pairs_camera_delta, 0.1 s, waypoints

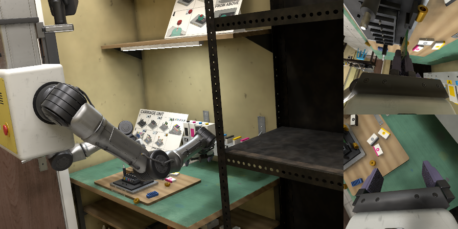R 113 197 1744, -12 57 81, 95 -16 25, 94. L -149 226 1863, 42 88 -21, 75 -21 63, 5. Base. Camera 678, -10 -98 -20

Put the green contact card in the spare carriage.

R: position x=-1 y=+0 z=+0 | L: position x=+0 y=+1 z=+0 rotation rx=-0.2 ry=-0.6 rz=+0.4 grip=-5 | base forward=+1 left=+0 turn_left=+0.0
